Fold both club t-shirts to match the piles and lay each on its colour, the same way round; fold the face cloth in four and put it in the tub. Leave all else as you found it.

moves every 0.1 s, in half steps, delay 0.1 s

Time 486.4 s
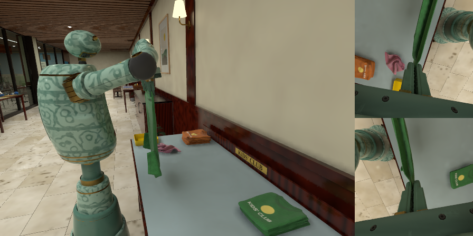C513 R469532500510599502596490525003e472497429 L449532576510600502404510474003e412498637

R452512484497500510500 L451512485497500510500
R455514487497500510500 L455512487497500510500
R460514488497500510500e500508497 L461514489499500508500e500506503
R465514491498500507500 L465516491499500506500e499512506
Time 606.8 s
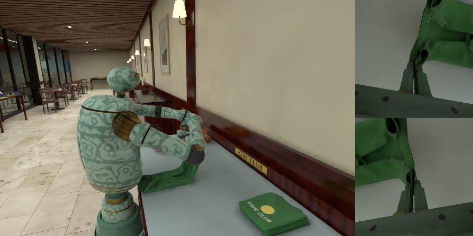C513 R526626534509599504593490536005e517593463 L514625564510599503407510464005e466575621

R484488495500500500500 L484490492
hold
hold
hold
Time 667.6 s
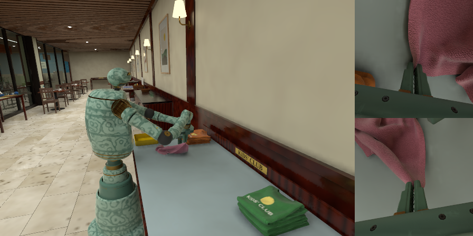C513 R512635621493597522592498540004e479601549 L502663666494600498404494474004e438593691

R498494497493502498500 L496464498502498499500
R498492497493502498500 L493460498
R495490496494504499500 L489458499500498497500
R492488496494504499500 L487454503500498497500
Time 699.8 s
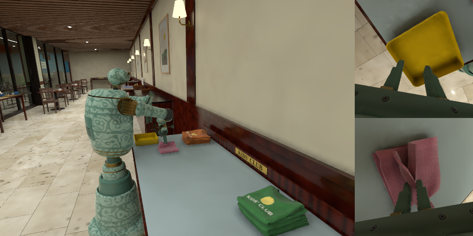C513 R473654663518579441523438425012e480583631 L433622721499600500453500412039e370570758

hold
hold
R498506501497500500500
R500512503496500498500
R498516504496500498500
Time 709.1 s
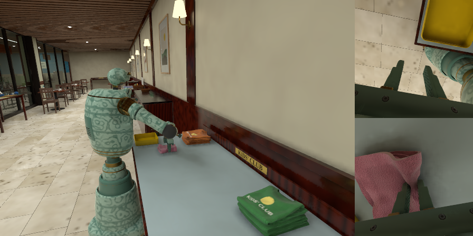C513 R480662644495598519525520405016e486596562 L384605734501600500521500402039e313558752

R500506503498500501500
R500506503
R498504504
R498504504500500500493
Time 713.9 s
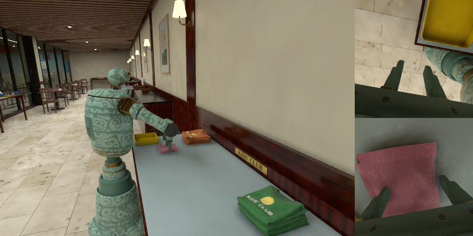C513 R478661649497599510526511404096e489596572 L384604734500600500521500402039e313558752

hold
R500500500
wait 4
R500500500
hold
hold
R500502500
hold
R500504500
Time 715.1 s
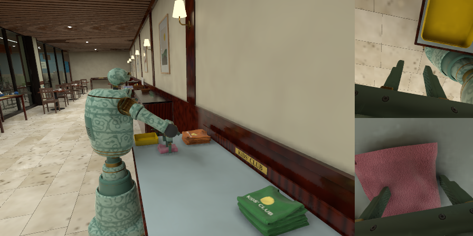C513 R479662649497599511526511404096e488597572 L384605734500600500521500402039e313558752

R500504500
R500504500
R500504500
hold
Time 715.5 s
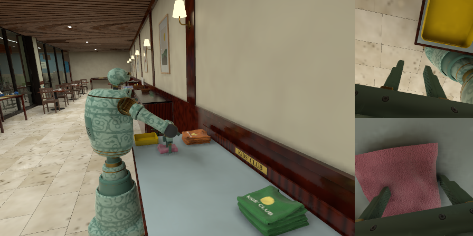C513 R479663649497599511526511404096e488597572 L384604734500600500521500402039e313558752

hold
R500502500
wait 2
R500502500499500498496
R498504501
R498504504500500500494
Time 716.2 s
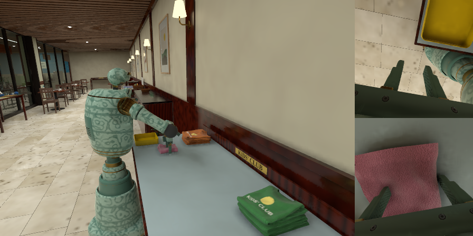C513 R479663649498599511526511404092e488598572 L384605734500600500521500402039e313558752

R498504504
R498504504500500500492
R496504505500500500500
R498504504500500500496
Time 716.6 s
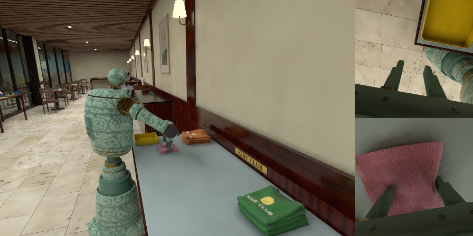C513 R478663650498599512526512404078e488598572 L384604734501600500521500402039e313558752

R498504507501500502500
R499504506501500502494
R496504505
R498504504500500500495
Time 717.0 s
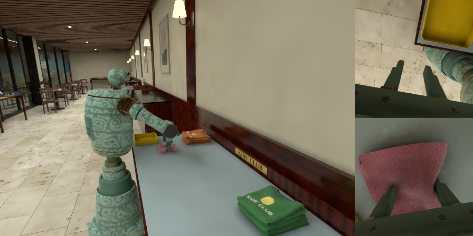C513 R478663652497599514526514404068e488598573 L384605734501600500521500402039e313558752

R496504505
R498504504501500502494
R498504507503500500500
R498504504503500500495
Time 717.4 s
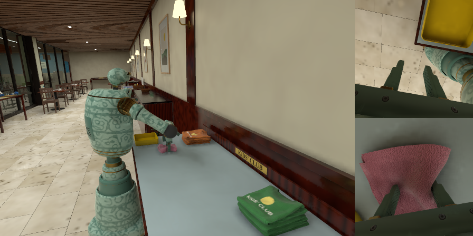C513 R478663653496599515526516405058e488599573 L384605734501600500521500402039e313558752

R498504507
R498504504501500502493
R498504507503500500500
R498504504503500500495
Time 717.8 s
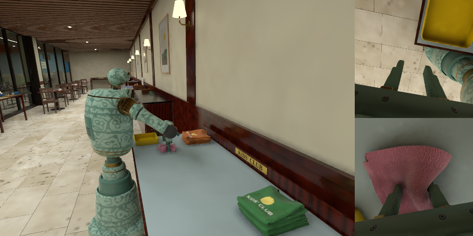C513 R477663655496598517526518405047e487599573 L384605734501600500521500402039e313558752

R496504505504500502500
R498504504504500502493
R498504507506500501500
R498504504506500501494
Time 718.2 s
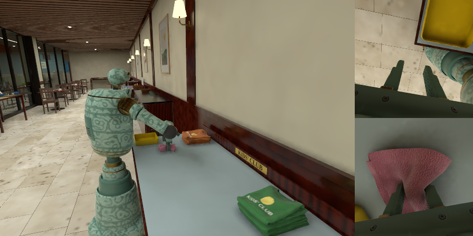C513 R477663656495598521525522406036e487600573 L384605734501600500521500402039e313558752

R498504504507500502500
R498504504507500502493
R498504507
R498502507501500502493
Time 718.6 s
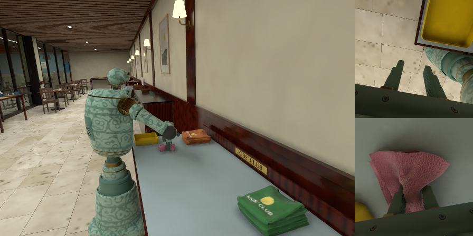C513 R477663657494596526525527407027e486600571 L384604734501600500521500402039e313558752

hold
R500504503500500500490
R498506501500500500490
R500506500499500498491
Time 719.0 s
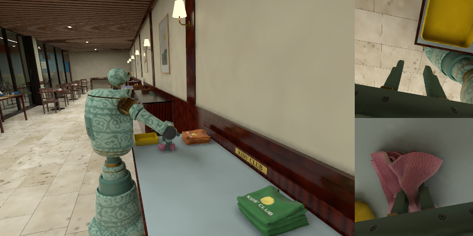C513 R476662658493596527525528407018e486600571 L384604734501600500521500402039e313558752

hold
R500506497499500498492
R500506497500500500492
R500506497498500501492
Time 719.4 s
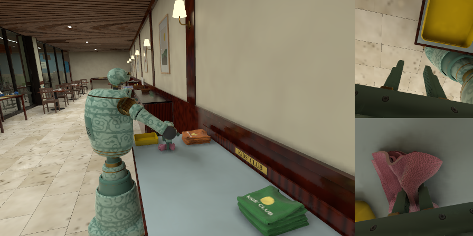C513 R476662658493596527525528407016e486600572 L384605734501600500521500402039e313558752

hold
hold
hold
R500490500
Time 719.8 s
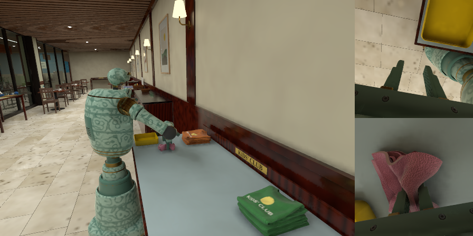C513 R476662658493596527525528407016e486600571 L384605734501600500521500402039e313558752

R500476500
R500462503499500498500
R496452508
R491444512
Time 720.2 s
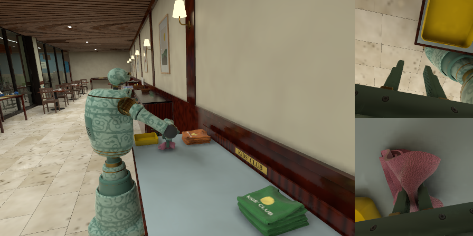C513 R476657658494596526525527407015e487599572 L384605734500600500521500402039e313558752

R487440515503500500500
R481438522504500502500
R476438528504500502500
R470448533
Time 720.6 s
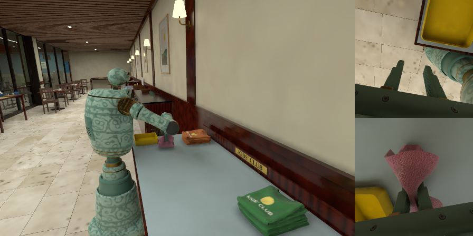C513 R473644662493596528524529407015e490594575 L384604734500600500521500402039e313558752

R467458538503498500500
R460464546
R454466555504500502500
R446470562
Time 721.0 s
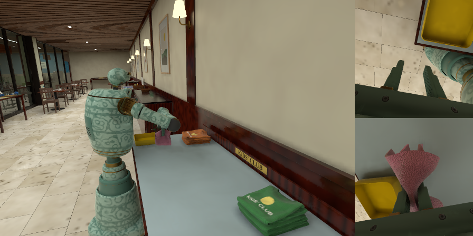C513 R465635671493595530525530408014e493591585 L384604734500600500521500402039e313558752

R442474565503500500500
R440478569504500499500
R438482570
R440488566504500502500e473506579
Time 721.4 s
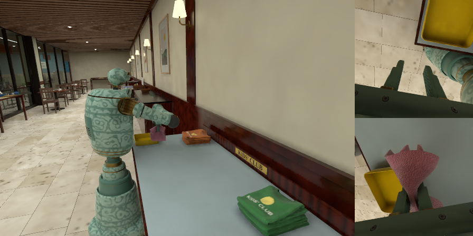C513 R453630686493595531525532408014e491590603 L384605734500600500521500402039e313558752

R439494562504500502500e467510571
R441500558
R446502554506500501500
R448504553
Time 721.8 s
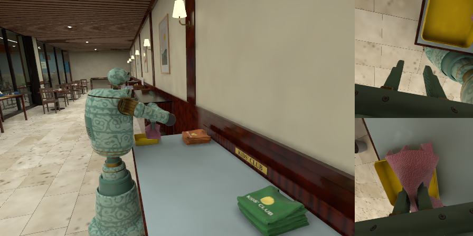C513 R441630699492594532524533409014e485590619 L384604734500600500521500402039e313558752

R449506549
R453508544503500500500
R455508540
R458510537506500501500
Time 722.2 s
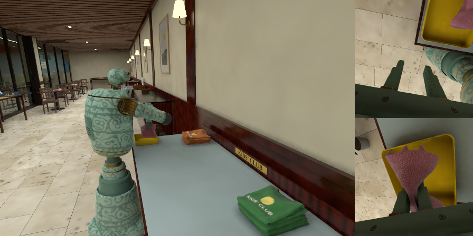C513 R430631709491594534524535409014e477591630 L384605734500600500521500402039e313558752

R462510532
R466510528
R473510524
R485506514
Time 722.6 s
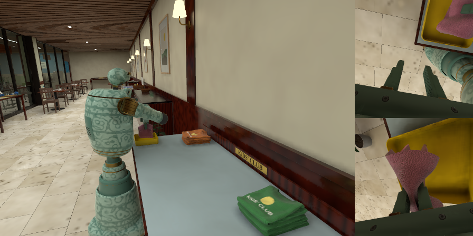C513 R423634716491593535524536410014e470592637 L384605734500600500521500402039e313558752

hold
R500498500
hold
hold
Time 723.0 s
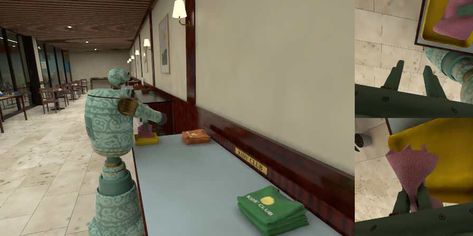C513 R422634717491593535524536410014e468592639 L384605734500600500521500402039e313558752

hold
hold
hold
hold
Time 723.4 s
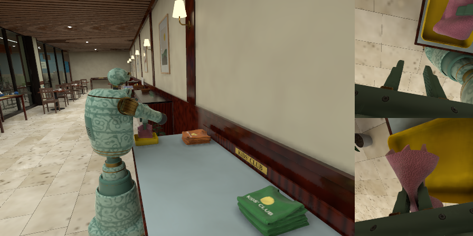C513 R422634717491593535524536410014e468592639 L384605734500600500521500402039e313558752

hold
hold
hold
hold
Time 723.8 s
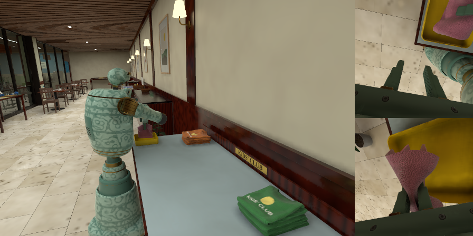C513 R422634717491593535524536410014e468592639 L384605734500600500521500402039e313558752

hold
hold
hold
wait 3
R498508501503500500500
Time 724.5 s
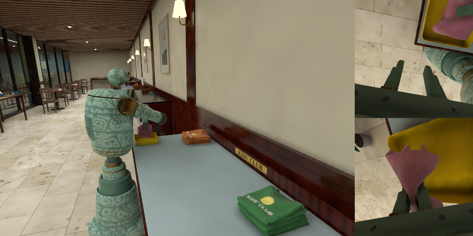C513 R422634717491593535524536410014e468592639 L384605734500600500521500402039e313558752

R498520504
R496528505
R496532505503500500500
R495538504
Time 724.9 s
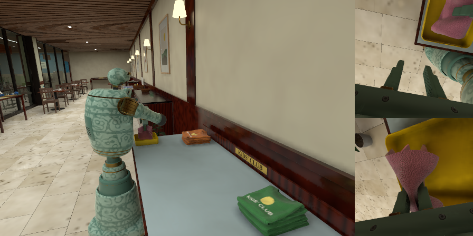C513 R421639718491593536524537410014e466595638 L384605734500600500521500402039e313558752

R498542501
R499544498500500500500
R499546496497500500500
R500546493494500499500
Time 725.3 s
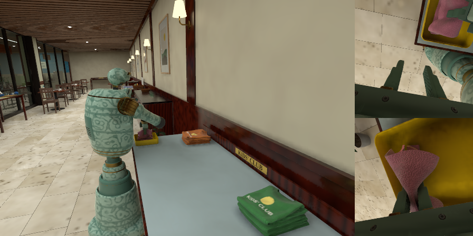C513 R421648718491593536524537410014e464599637 L384605734500600500521500402039e313558752

R501542489494500499500
R503536485490500497500
R505532484488500497500
R505524484488500497500
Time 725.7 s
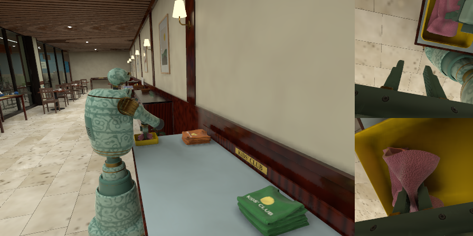C513 R421657716492595530524531408014e462602636 L384605734500600500521500402039e313558752

R505518484490500497500
R503510488493500498500
hold
hold
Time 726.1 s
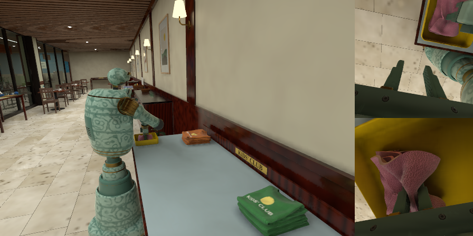C513 R422660713494597525525526407014e461603636 L384604734501600500521500402039e313558752

hold
R500500500500500500500
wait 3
R500502497497500500500
R502504496494500499504
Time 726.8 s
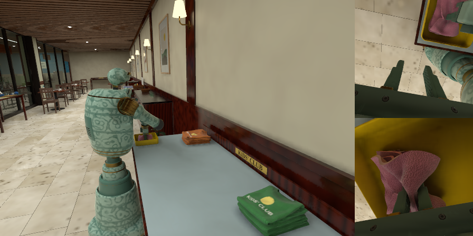C513 R422660713493597525525526407014e461603636 L384605734500600500521500402039e313558752

R502504496
R502502496493500498510
R504502495493500498500
R502498496494500499500
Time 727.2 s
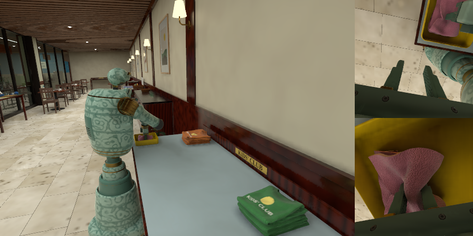C513 R422660713494597522525523406025e461603637 L384605734500600500521500402039e313558752

R501498494494500499500
R501500494493500498509
R501500494493500498500
R501500492493500498507
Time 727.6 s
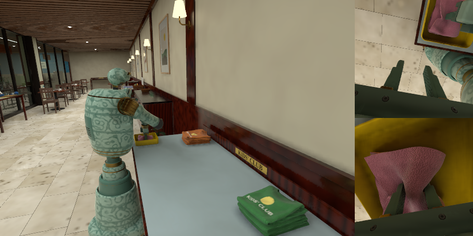C513 R423660712495598518525519405034e460602638 L384605734500600500521500402039e313558752

R503500490493500498500
R503500490493500498507
R501498492494500499500
R503498490494500499507
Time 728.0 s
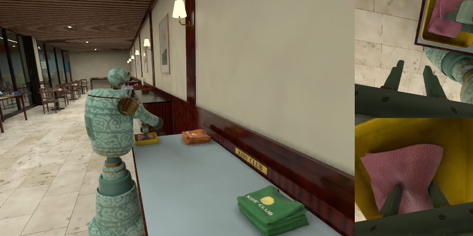C513 R423660710496599513525514404048e460601639 L384605734500600500521500402039e313558752

R503500490493500498500
R503500490493500498507
R504500492494500499500
R502500493494500499505
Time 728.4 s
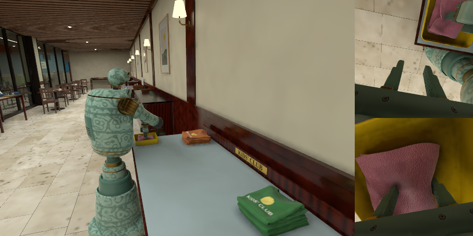C513 R423660708498600509525509404063e460600640 L384605734500600500521500402039e313558752

R502500493494500499500
R502498493496500498504
R500500493496500498500
R501500494
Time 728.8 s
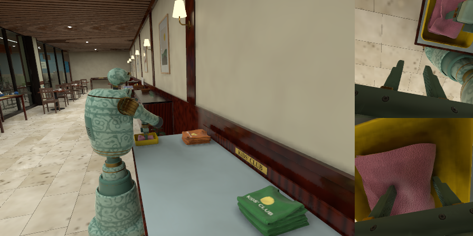C513 R424660707498600506525506403072e460599640 L384605734500600500521500402039e313558752

hold
hold
hold
R499490498497500500500
R498478497
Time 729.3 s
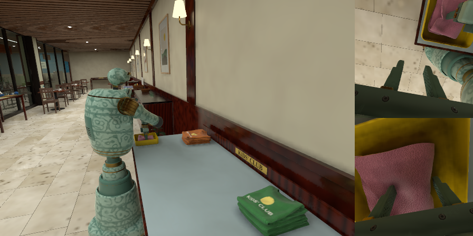C513 R424660706499600505526505403072e460599640 L384605734500600500521500402039e313558752

R498468497
R502464496499500498500
R501458494
R502454493500500500497
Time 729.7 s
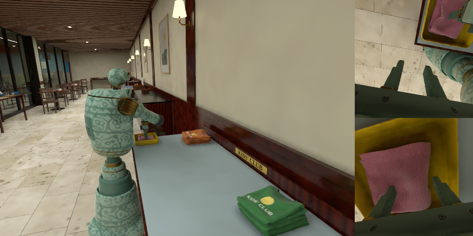C513 R424653706499600503526503403072e461596641 L384605734500600500521500402039e313558752

R503452490
R504450489
R507452490501500502500
R509454488503500500500
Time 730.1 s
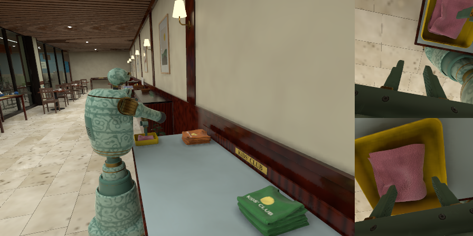C513 R425643704499600504526504403069e465590642 L384605734500600500521500402039e313558752

R510458487503500500500
R510462487501500502497
R510470490501500502500
R510476493
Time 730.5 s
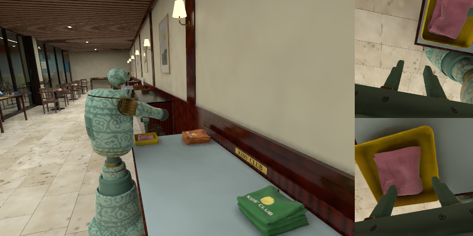C513 R427634701498600506526506404066e471585640 L384605734501600500521500402039e313558752

R504486495
hold
hold
hold
hold
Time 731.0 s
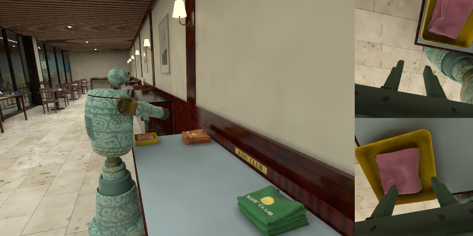C513 R428632701498600506525506404066e472583639 L384605734500600500521500402039e313558752

hold
R492506509
R485512517499500498497e477512516
R477518523496500498500
R474522525
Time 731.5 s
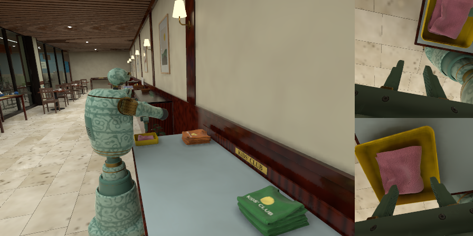C513 R426634703499600505525505403063e470584641 L384605734500600500521500402039e313558752

R471530528497500500500
R470534526496500498497
R468538524
R467542520499500498500
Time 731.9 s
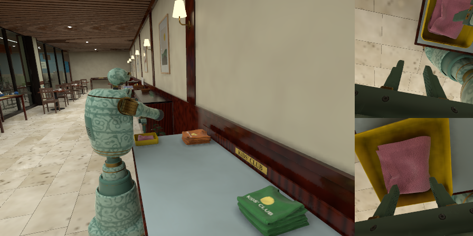C513 R420641709499600502525502403060e461586647 L384605734500600500521500402039e313558752

R472546516499500498500
R476546511499500498500
R485546507
R494542502
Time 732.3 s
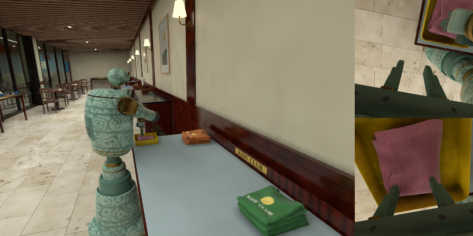C513 R414650712500600500525500403060e452591650 L384605734500600500521500402039e313558752

R502538499
R502530499
R500516500
hold
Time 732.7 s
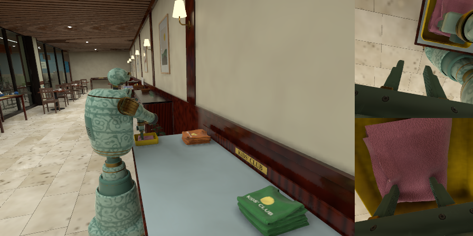C513 R414658712500600500525500403060e449595649 L384605734500600500521500402039e313558752

hold
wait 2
R499502498
hold
hold
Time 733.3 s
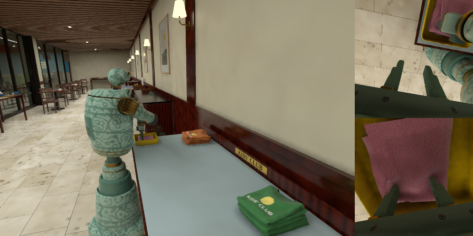C513 R414658712500600501525500403060e449595649 L384605734500600500521500402039e313558752

R500502500
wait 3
R502502499
hold
hold
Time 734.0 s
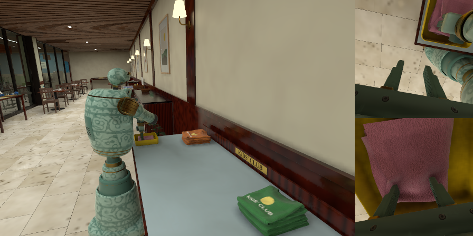C513 R414658712500600501526500403060e449595649 L384605734500600500521500402039e313558752

R499502498
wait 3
R500502500498500501504
hold
hold
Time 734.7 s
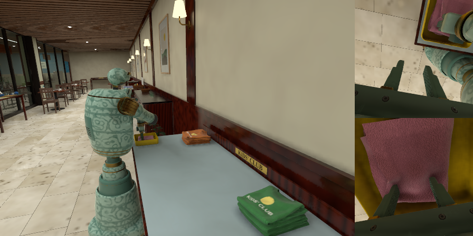C513 R414659712500600500526500403063e449595649 L384605734500600500521500402039e313558752

hold
R500502500500500500504
hold
R500502500500500500505
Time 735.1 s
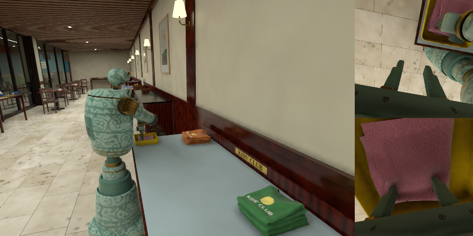C513 R414659712500600500526500403067e448595649 L384605734500600500521500402039e313558752

hold
R502502499500500500504
hold
R500502500500500500505
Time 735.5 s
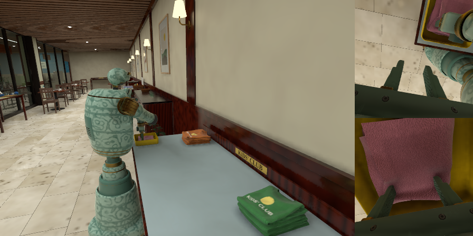C513 R414659712500600500526500403075e449595649 L384605734501600500521500402039e313558752

hold
R499504498499500498505
hold
R502502499
